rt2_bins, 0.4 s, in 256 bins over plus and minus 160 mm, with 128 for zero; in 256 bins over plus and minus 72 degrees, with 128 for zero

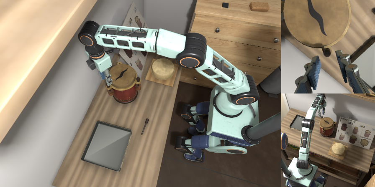R 654 88 259, 0 0 -100, -85 52 0, 37. Base. Camera 344 481 950, 15 -46 -88, -96 -28 -2

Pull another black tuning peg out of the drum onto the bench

0 130 127 98 128 128 128 188 128 128 128
